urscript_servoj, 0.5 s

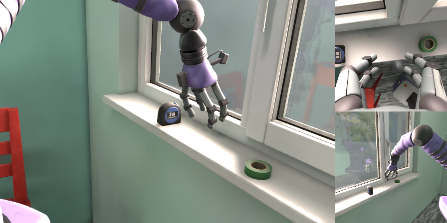R joints -12 49 -70 102 -120 -50 -119, 516 -334 107, 21 -25 -94, -77 -64 0, 61, tips 18 -39 147, 18 38 147, -18 39 147, -18 -39 147. Torso joints 497. Camera -233 -329 379, 93 11 -34, 14 -99 5
servoj([-0.2034, 0.8568, -1.2213, 1.7743, -2.0869, -0.8736, -2.0791])
rq_move(132)
set_thumb([0.018, -0.039, 0.147])
set_index([0.018, 0.038, 0.147])
set_middle([-0.018, 0.039, 0.147])
set_ring([-0.018, -0.039, 0.147])
set_torso([0.497])

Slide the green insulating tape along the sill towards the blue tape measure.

servoj([0.0668, 0.7861, -1.1525, 1.8165, -2.0795, -0.8666, -2.3856])
rq_move(131)
set_index([0.018, 0.039, 0.147])
